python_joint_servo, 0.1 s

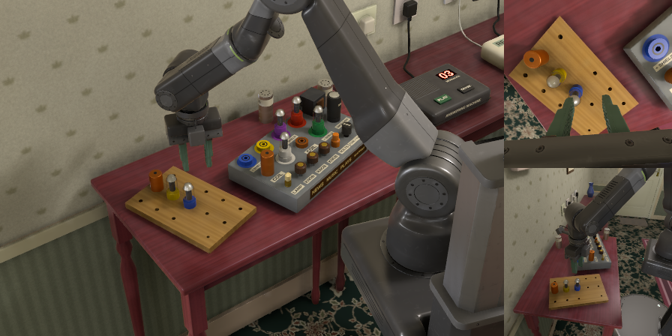R joints -52 44 87 0 49 55, 421 357 917, 0 -1 -100, -5 -100 1, 38. Torso joints 494. Camera -954 607 2025, 75 -20 -63, -28 -96 -3
arm.servo_j([-0.910, 0.775, 1.519, -0.008, 0.849, 0.964])
arm.gripper.move(0.038)
torso.move(0.494)

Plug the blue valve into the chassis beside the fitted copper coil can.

arm.servo_j([-0.957, 0.812, 1.500, 0.000, 0.829, 1.004])
